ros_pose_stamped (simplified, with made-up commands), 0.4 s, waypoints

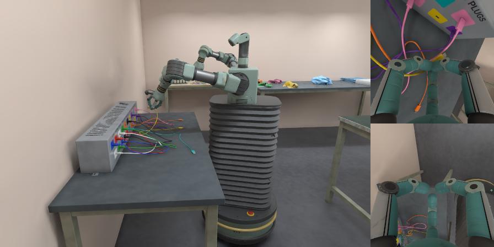R 423 -412 267, 36 -13 -93, -87 31 -38, 13, tips 0 -14 132, 12 7 132, -13 8 133. L 609 124 122, 53 -12 -84, 82 -19 55, 0, tips 0 5 133, 7 -3 134, -6 -3 134. Base. Camera 11 1543 487, 24 -92 -30, -97 -24 -2
right_pose: {position: {x: 0.4229, y: -0.4124, z: 0.2671}, orientation: {x: -0.564, y: 0.803, z: -0.158, w: 0.110}}
right_gripper: {position: 0.0130}
right_thumb: {thumb_x: 0.0000, thumb_y: -0.0144, thumb_z: 0.1322}
right_index: {index_x: 0.0123, index_y: 0.0071, index_z: 0.1324}
right_middle: {middle_x: -0.0127, middle_y: 0.0076, middle_z: 0.1327}
left_pose: {position: {x: 0.6092, y: 0.1241, z: 0.1224}, orientation: {x: 0.749, y: 0.598, z: 0.177, w: 0.223}}
left_gripper: {position: 0.0000}
left_thumb: {thumb_x: 0.0000, thumb_y: 0.0049, thumb_z: 0.1332}
left_index: {index_x: 0.0066, index_y: -0.0029, index_z: 0.1339}
left_middle: {middle_x: -0.0062, middle_y: -0.0030, middle_z: 0.1337}
base: {forward: 0.0000, left: 0.0000, turn_left: 0.000}

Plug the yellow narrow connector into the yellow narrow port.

right_pose: {position: {x: 0.4225, y: -0.4119, z: 0.2677}, orientation: {x: -0.566, y: 0.801, z: -0.160, w: 0.112}}
right_gripper: {position: 0.0127}
right_thumb: {thumb_x: 0.0000, thumb_y: -0.0140, thumb_z: 0.1314}
right_index: {index_x: 0.0121, index_y: 0.0068, index_z: 0.1324}
right_middle: {middle_x: -0.0124, middle_y: 0.0077, middle_z: 0.1328}
left_pose: {position: {x: 0.6391, y: 0.1311, z: 0.0858}, orientation: {x: 0.636, y: 0.715, z: 0.218, w: 0.193}}
left_gripper: {position: 0.0242}
left_thumb: {thumb_x: 0.0000, thumb_y: -0.0146, thumb_z: 0.1154}
left_index: {index_x: -0.0201, index_y: 0.0116, index_z: 0.1047}
left_middle: {middle_x: 0.0198, middle_y: 0.0115, middle_z: 0.1051}
base: {forward: 0.0000, left: 0.0002, turn_left: 0.000}
